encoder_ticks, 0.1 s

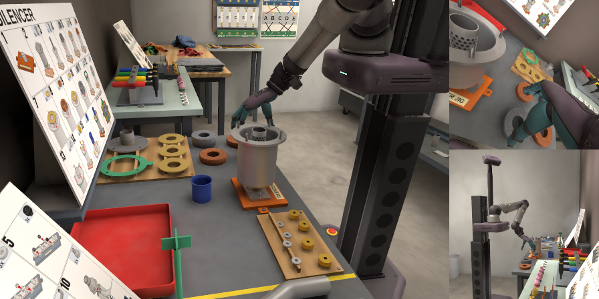R joints -55 80 -48 140 -19 -63 69, 373 5 107, 0 0 -100, 100 -3 0, 96, tips 15 -12 123, 21 104 125, 4 106 126, -13 107 121, -27 102 104. Torso joints 780. Base. Camera 601 894 469, -14 -90 -42, -99 14 2
1423,2955,1501,3643,1831,1335,2834,96,15,-12,123,21,104,125,4,106,126,-13,107,121,-27,102,104,780,0,0,2048

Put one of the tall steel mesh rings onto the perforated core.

1499,3062,1540,3604,1884,1250,2804,96,15,-12,123,21,106,125,4,106,126,-13,107,121,-28,104,102,780,0,0,2048
